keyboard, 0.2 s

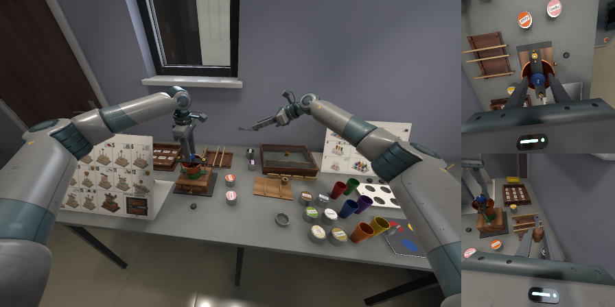R 131 369 701, -72 57 39, 48 0 88, 27. L -183 440 550, 0 100 0, -12 0 -99, 53. Base. Camera 639, 0 62 79, 100 0 0

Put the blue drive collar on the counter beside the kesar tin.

R> x27
